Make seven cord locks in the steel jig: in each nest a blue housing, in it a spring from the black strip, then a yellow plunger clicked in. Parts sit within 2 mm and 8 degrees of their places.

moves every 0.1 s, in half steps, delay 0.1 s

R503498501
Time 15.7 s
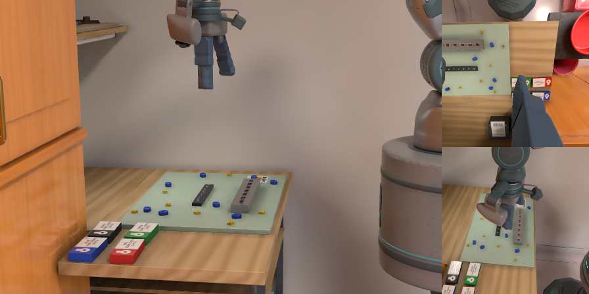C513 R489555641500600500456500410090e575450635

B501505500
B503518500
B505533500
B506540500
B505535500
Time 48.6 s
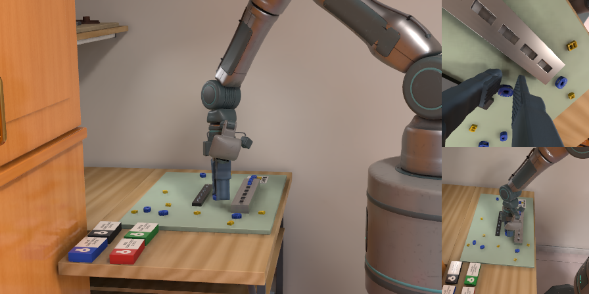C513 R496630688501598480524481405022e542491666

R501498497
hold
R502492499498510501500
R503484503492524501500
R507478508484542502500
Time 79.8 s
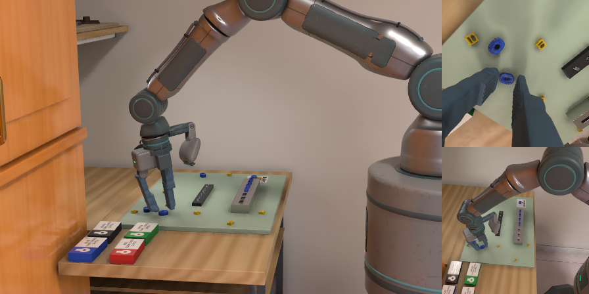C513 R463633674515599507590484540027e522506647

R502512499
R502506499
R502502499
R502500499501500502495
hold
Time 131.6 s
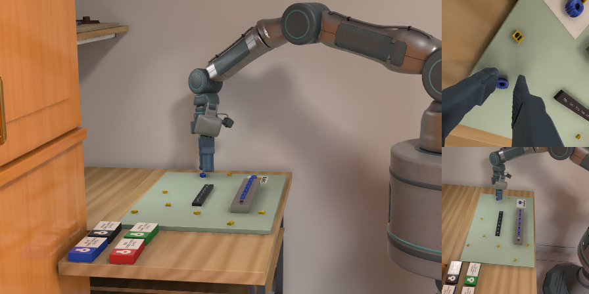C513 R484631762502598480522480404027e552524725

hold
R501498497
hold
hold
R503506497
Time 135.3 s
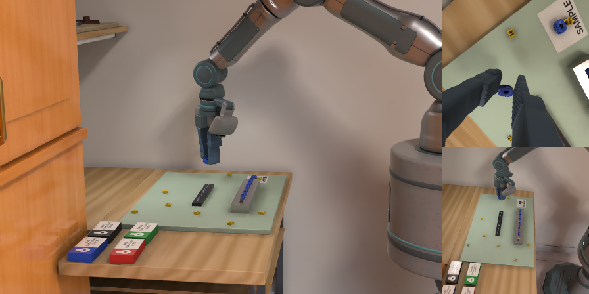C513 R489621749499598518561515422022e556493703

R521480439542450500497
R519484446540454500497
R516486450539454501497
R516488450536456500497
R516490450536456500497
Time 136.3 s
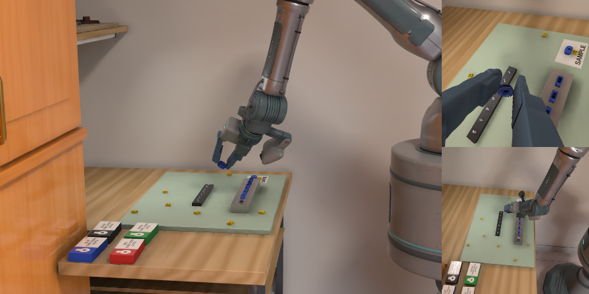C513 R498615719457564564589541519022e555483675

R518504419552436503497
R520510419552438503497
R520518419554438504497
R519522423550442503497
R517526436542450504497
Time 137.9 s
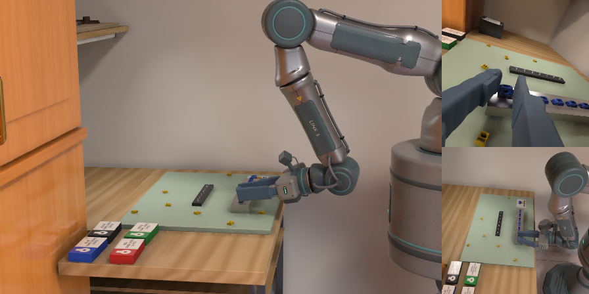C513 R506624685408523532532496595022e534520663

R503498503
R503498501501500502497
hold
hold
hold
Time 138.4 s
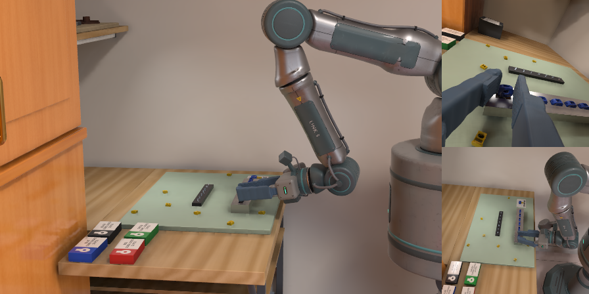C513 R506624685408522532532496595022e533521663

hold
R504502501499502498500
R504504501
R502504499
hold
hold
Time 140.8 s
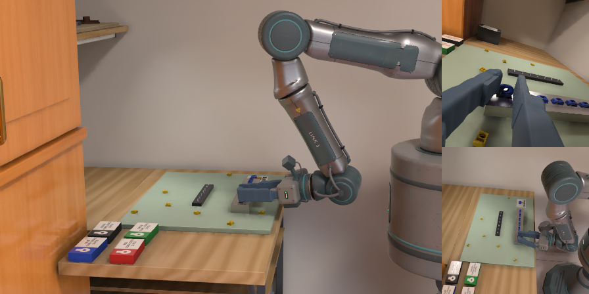C513 R506624685407517533533498594022e533522663

R479484512494500453500
R475494513492500443500
R473502514491500435500
R473510514492498431500
R476514515492498431500
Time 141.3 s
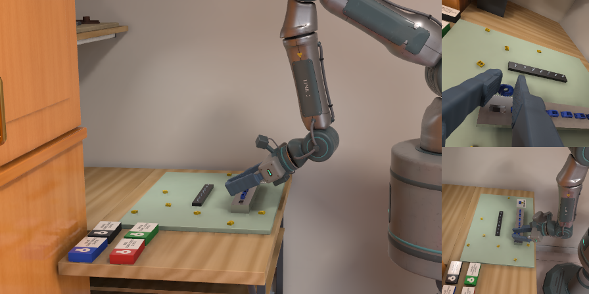C513 R499622688425558531530487595022e551487669

R479518514491500433500
R486518507491500446500
R489514500493500462500
R494512502494500472500
R497510503496500478500
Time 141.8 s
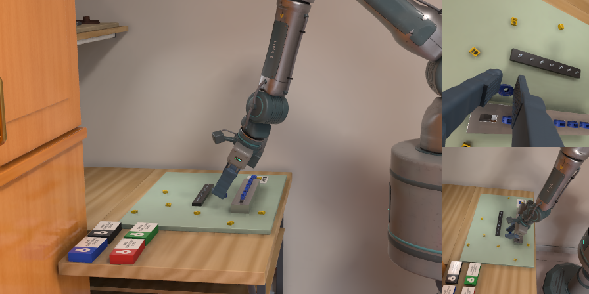C513 R493626691458587527522481596022e556482671

R496512506498500482500
R497512503498500482500
R497512503496500482500
R499512503496498484500
R501514502497498486500
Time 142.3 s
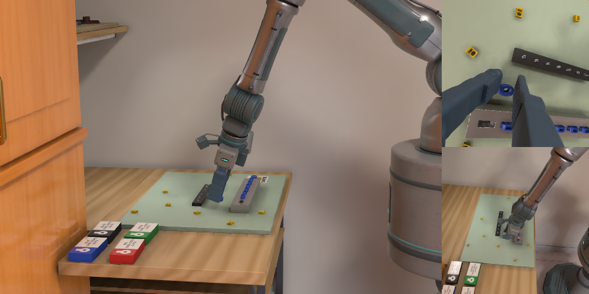C513 R491630691474593524519480596022e553485673

R501512502498500488500
R503512501
R504510501
R502506499
R502502499500500500508
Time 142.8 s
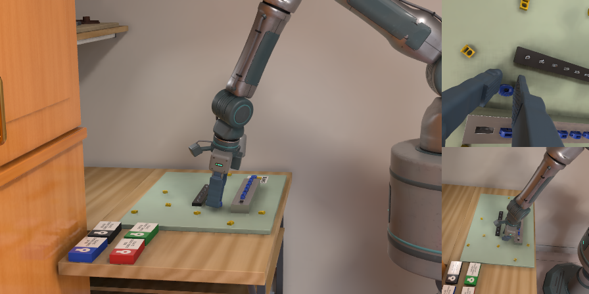C513 R491634692482596523517480597022e550489673

hold
R503500501
hold
hold
R503498501
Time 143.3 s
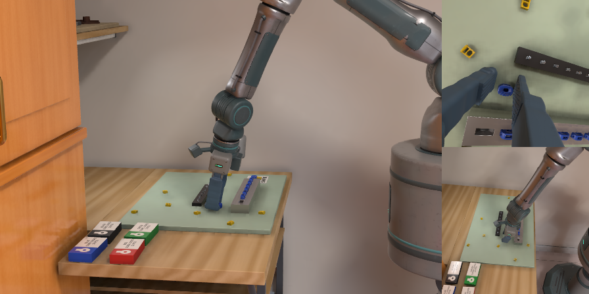C513 R490634691482596523517480597029e550490673

R503494503
R503488503
R503480501
R503476501
R503474501
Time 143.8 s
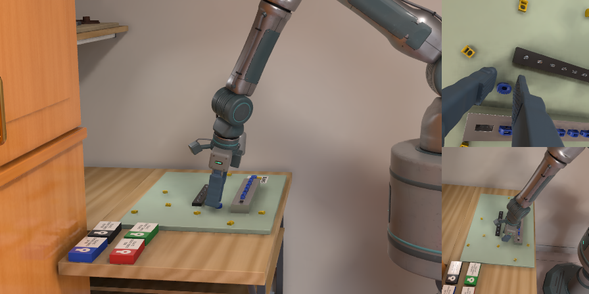C513 R490631692482596523517480597030e552487673

R504482501
R502490499
R502496499
hold
R503498501500500500497
R503498503501500496500
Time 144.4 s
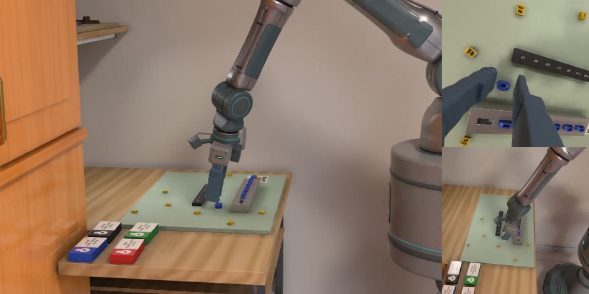C513 R490629692482596523517480597030e553486673

R503502503498502488500
R503506503495504481500
R503510501494504472500
R504508499494504472500
R504504499494502479500
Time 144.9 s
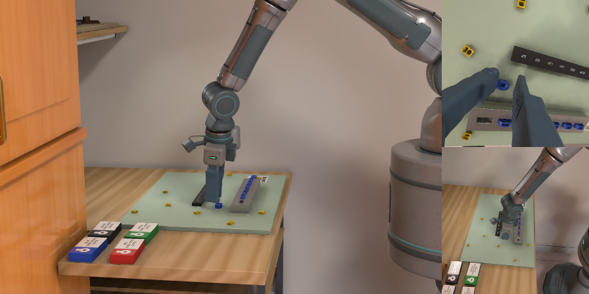C513 R491630692496598521516480597027e550490674

R504500501496502489500
hold
hold
R501498502
R500506500500498500500
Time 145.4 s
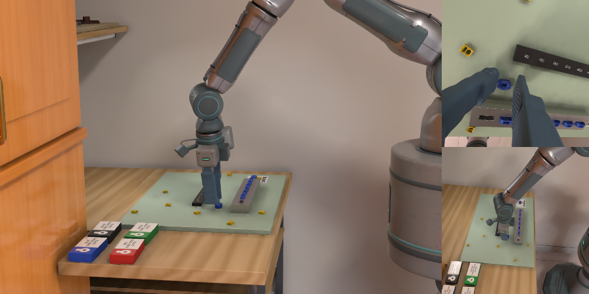C513 R491631692506598518515481597027e547494675

R502516499
R502516499
R503512501
R503506501
R503502501
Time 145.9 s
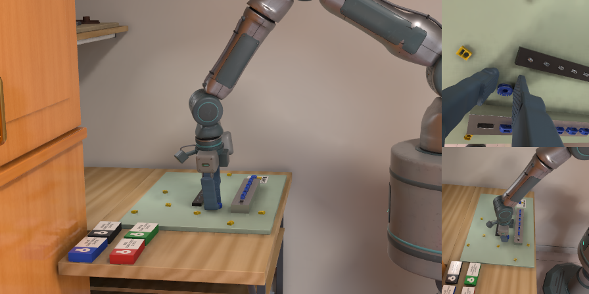C513 R490635692506598518514481597026e545496675

R503502501
R503502501500500500492
hold
hold
hold
R503498503
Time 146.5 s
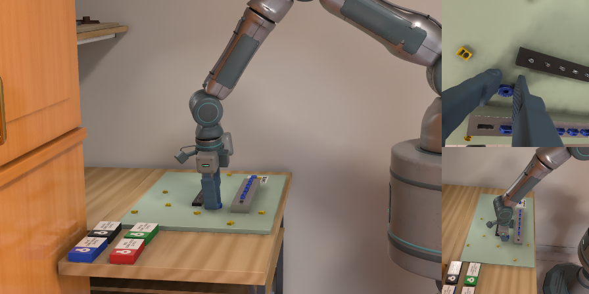C513 R490635692506598518514482597022e545496675

R503496503
R503488501
R502478499
R504472499
R504476501
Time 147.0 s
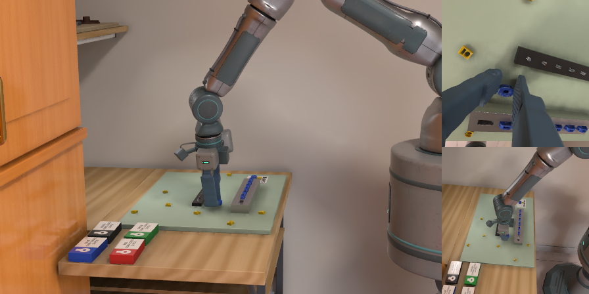C513 R490633692506598518514481597022e546495675

R503482501
R501490502
hold
hold
hold
R508486499504500516500
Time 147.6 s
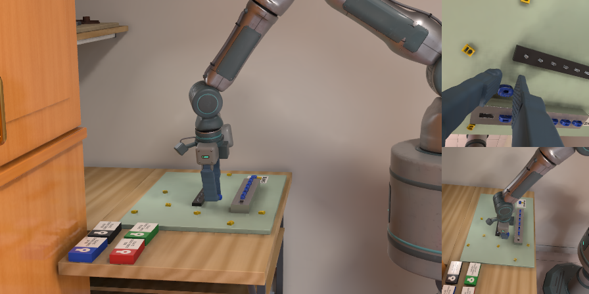C513 R490630692506598518514481597022e547493675

R514476497506500534500
R519472495506500540500
R517478494505500537500
R511488494504500528500
R509492495504500522500
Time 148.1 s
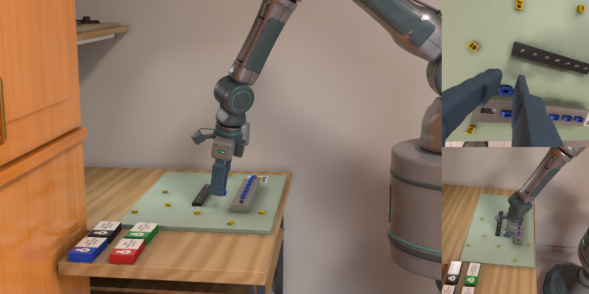C513 R494625691479595522520482596022e556482673

R509494497504500518500
R508492497502500516500
R508494497502500516500
R510494498502500518500
R510492498504500522500
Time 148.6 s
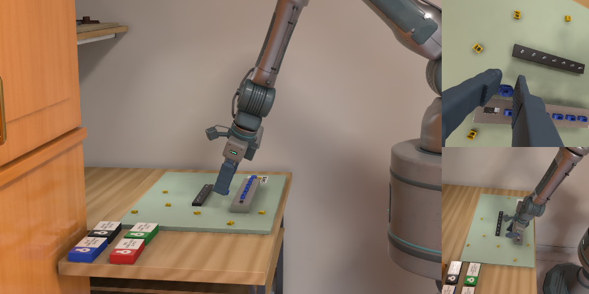C513 R495624690464590524522483596022e559479672

R510490498503500526500
R511492496505500530500
R516492492507500544500
R521490488508500559500
R524492485507500566500
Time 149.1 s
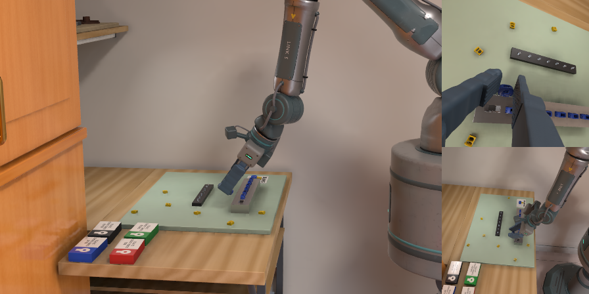C513 R498623689443577528527485595022e557481670

R528494488507500568500
R526498491510500562500
R524502491509500554500
R519504495508502540500
R515506499506502528500
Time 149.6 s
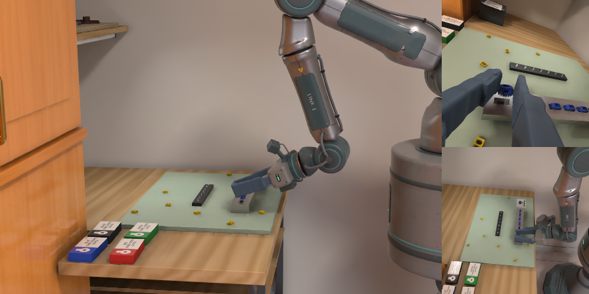C513 R505623685411532531532496595022e536513664

R511506500504500516500
hold
hold
hold
R501500502
R501504502502502499500
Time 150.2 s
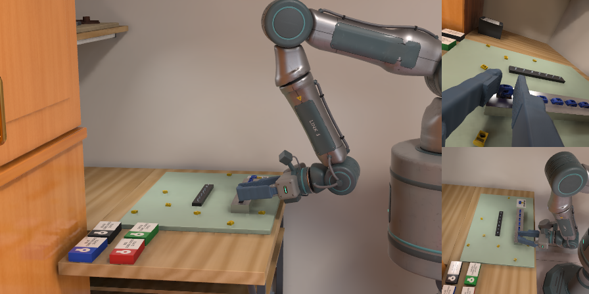C513 R506624685408523532532498595022e534521663

R503504501
R503502501
R503500501
R503500501
hold
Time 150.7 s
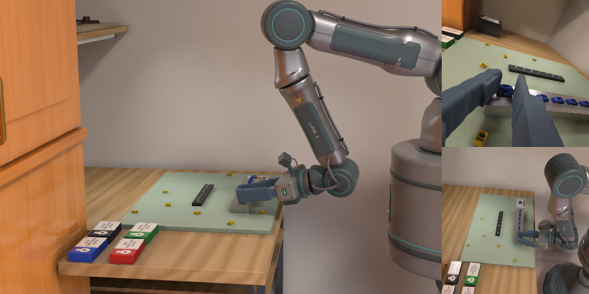C513 R506625685408523533533497594022e533522663

R500500500
R500500500499500503500
R503500501500500506500
R504498501501500508500
R504498501502500510500
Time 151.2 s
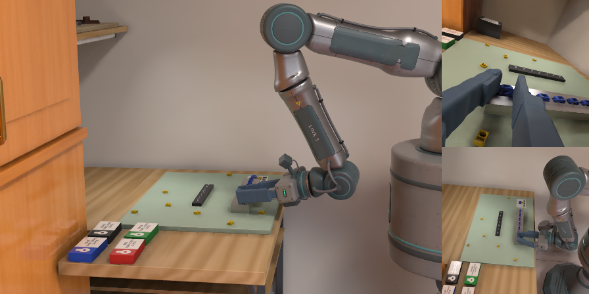C513 R506625685408520533533498594022e533523663

R504498501502500510500
R504500501503500508500
R504498501501500504500
hold
R503498501
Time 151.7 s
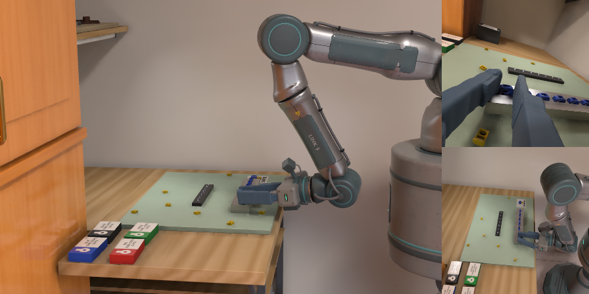C513 R506626685407514533533498594022e531529662

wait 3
R503498501501500502510
hold
R501498502500500500505
hold
hold
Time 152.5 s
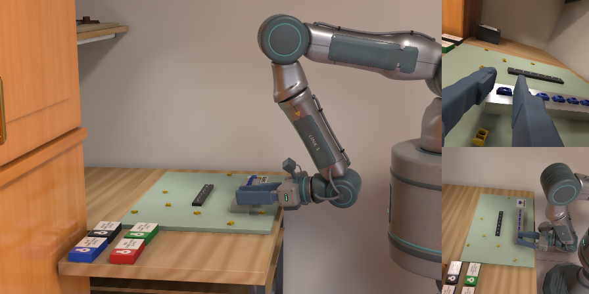C513 R506626685407514533533499594027e531529663

R503498501
hold
R503496501
R503492501
R503484501
R503482501
R503486501
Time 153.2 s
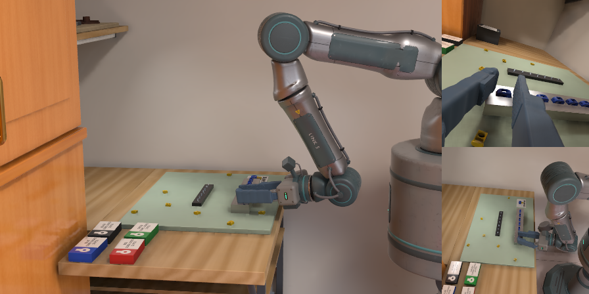C513 R506624685407514533533499594027e532527663

R503494501
hold
hold
R502474510508514505482
R499450522517530511500
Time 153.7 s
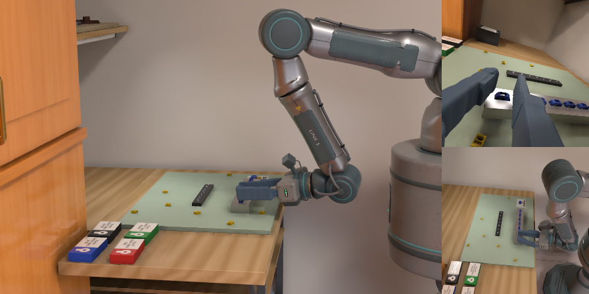C513 R506623686407514534534498594027e532526661

R496442531520548520500
R496446542519564529500
R497454544510574539500
R500464540499578545500
R505474537490578548500
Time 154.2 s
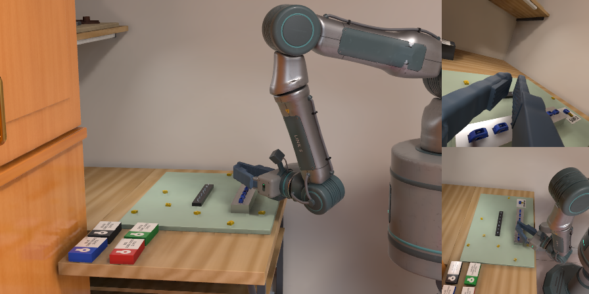C513 R504610695436487576576501564008e535525643

R506482534482574551500
R507488531476572551500
R506492528471570551500
R504496524470568551500
R504500522467568550500
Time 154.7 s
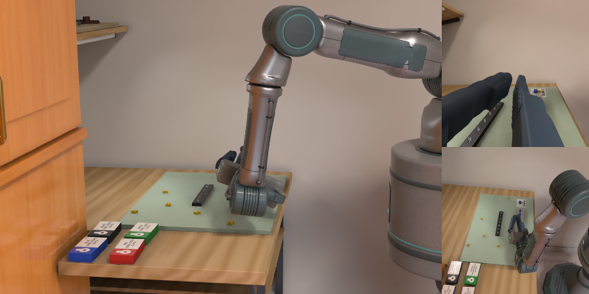C513 R505607703498489599590543507008e535524645

R504502522464568547500
R503504520463566545500
R502506516461566546500
R499506515461566544500
R497508514460568542500
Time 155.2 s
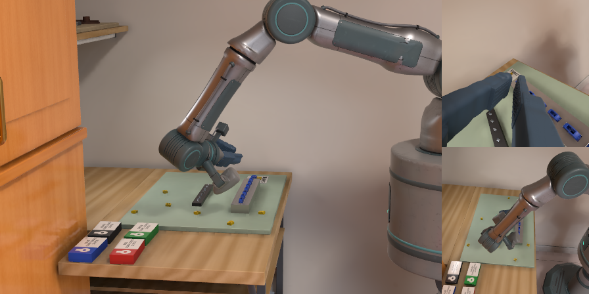C513 R505609708556536575541566437008e535516665

R494510513459568540500
R492510513457570539500
R490508512456570537500
R490510512456570533500
R487510511456572531500
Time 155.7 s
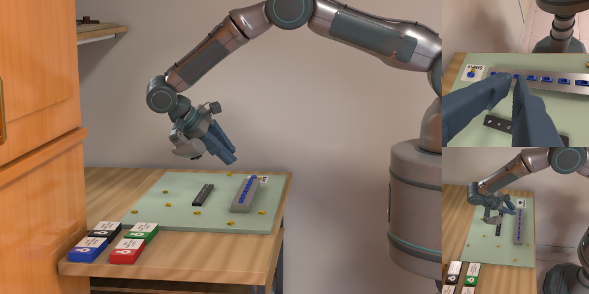C513 R502611711565574518478542412008e538512685

R483510512455574529500
R482510515454574525500
R482512515452574521500
R480512516452574519500
R478512516453576517500
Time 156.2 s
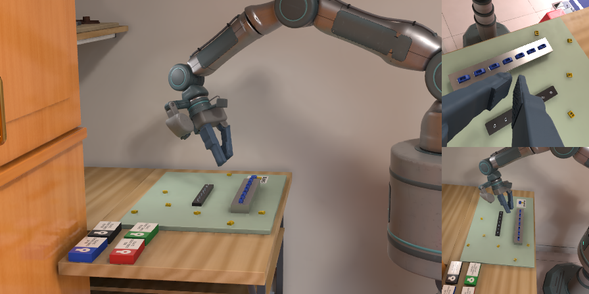C513 R496614715534580450420497440008e547513710

R477514519452576513500
R475516520450576509500
R476520521450576508500
R475524524450576503500
R474528528453574500500
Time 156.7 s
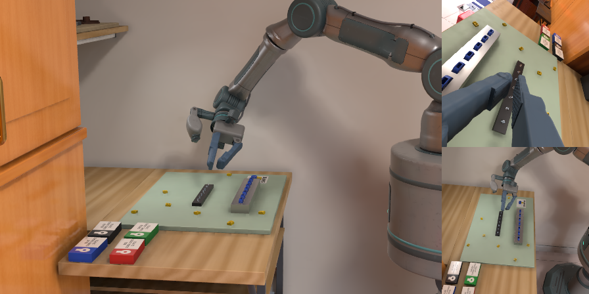C513 R487618722471546416405476520008e559523733

R477534525459564498500
R481534519467552497500
R487528511477536495500
R494520506488522496500
R498512501496510499500
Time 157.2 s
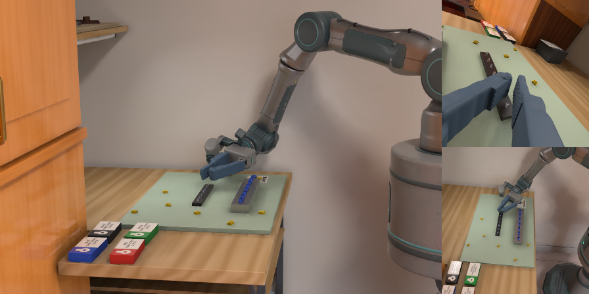C513 R482625729435524428424490565008e561530738

R501504497
R501498497500500500500
hold
R501498496
R500502494
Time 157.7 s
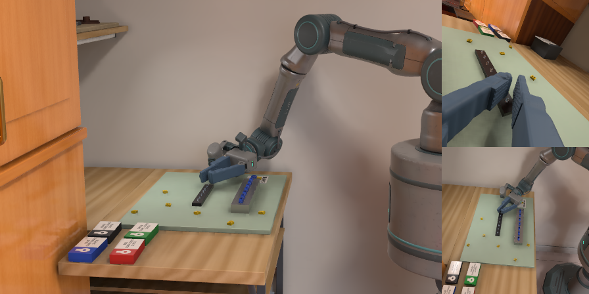C513 R481627729432523430427492568008e561532739

R499506492
R502506493
R502504495
R503502497
hold
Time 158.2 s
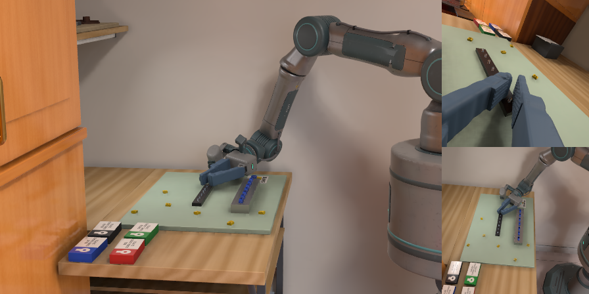C513 R481629728432523430427492568008e561533739

R501498497500500500503
R501498497500500500503
R501498497500500500503
R501500497
R501500497500500500497
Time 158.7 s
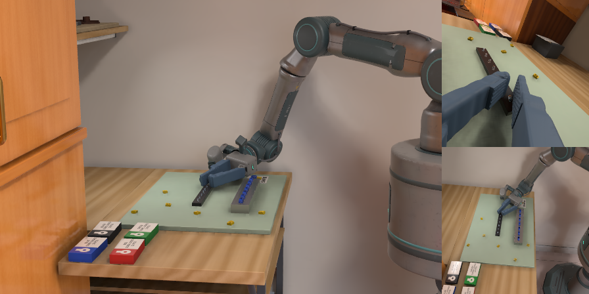C513 R482629728432522430427492568011e561533739

hold
hold
hold
hold
hold
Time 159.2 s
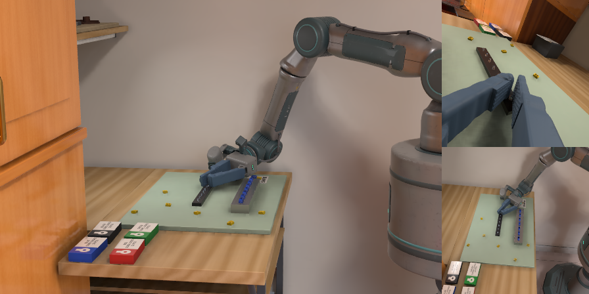C513 R482629728432522430427492568005e561533739

R501498496
R500500494
hold
hold
hold
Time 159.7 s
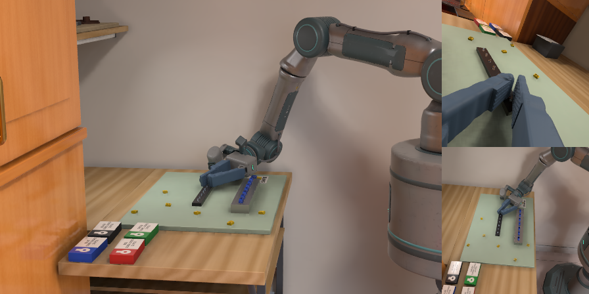C513 R482629728432523430427492568005e561533739

R501498496500500500500
hold
hold
hold
hold
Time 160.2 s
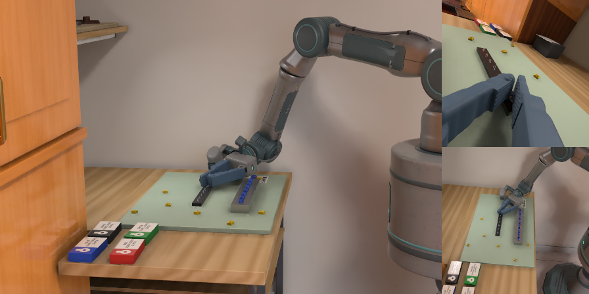C513 R482629728433523430427492568004e561533739

hold
hold
R499496496
hold
hold
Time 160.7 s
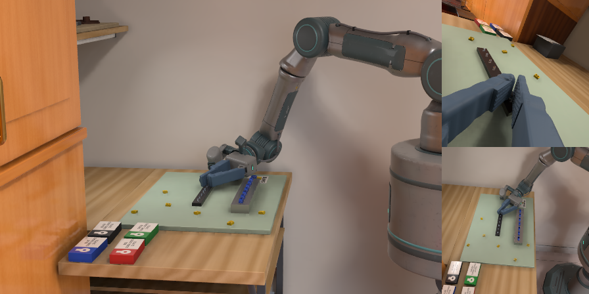C513 R481629728433522430427492568004e561533738

R499500498
hold
hold
hold
R499496498
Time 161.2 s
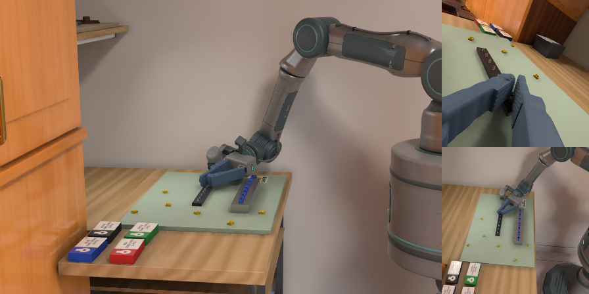C513 R481629728433523430427492568004e561534739

R497496499
hold
R499500498
hold
R501500497
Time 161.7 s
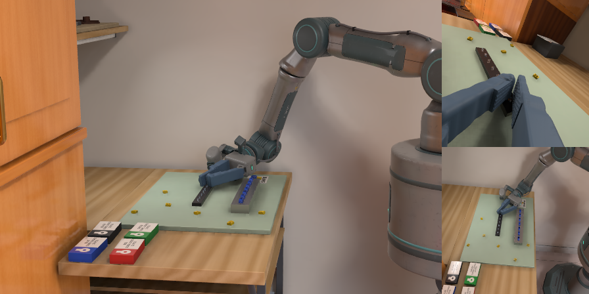C513 R481629728432523430427492568004e561534738

hold
hold
hold
hold
hold
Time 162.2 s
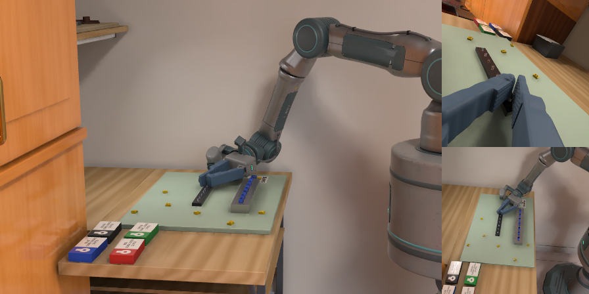C513 R481629728432522430427492568004e561534738

hold
hold
R501498497500500500495
hold
hold
hold
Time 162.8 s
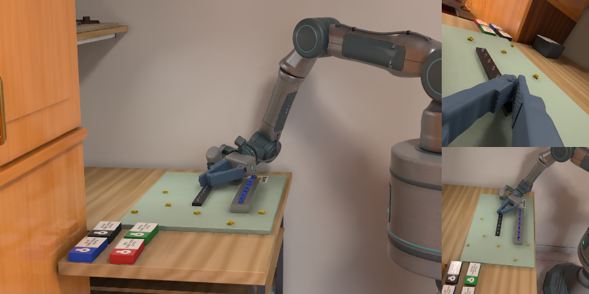C513 R481629728433522429426493567000e561534738

hold
hold
hold
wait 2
R498498501
hold
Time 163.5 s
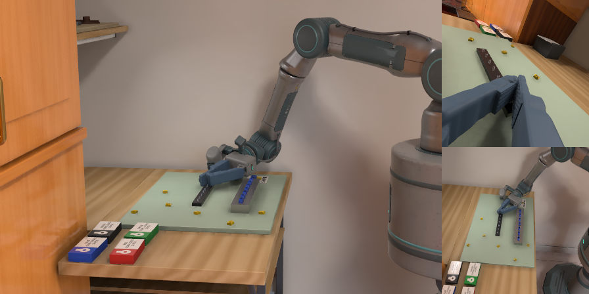C513 R481629728433522429427493568000e561534738

hold
R500496500
hold
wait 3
R501498497
hold
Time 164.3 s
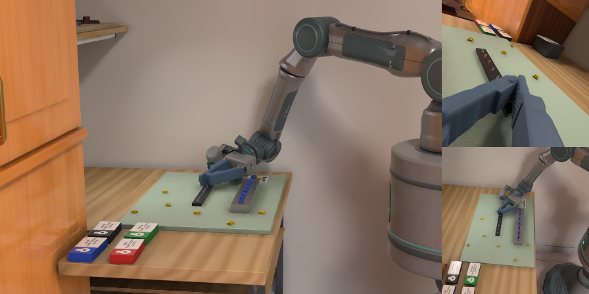C513 R481629728432522430427493568000e561533738

hold
hold
hold
R499492503
R498488507500500500510
R499486504500500500509
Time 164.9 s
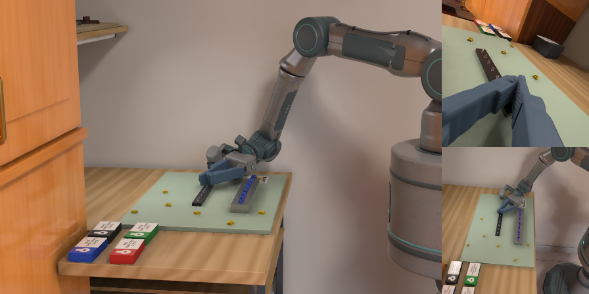C513 R481628729432522430427493568000e561533739

R502488499500502500500
R501490497499508498500
R499494498499512496500
R501498497499512496500
R501500497499508496500
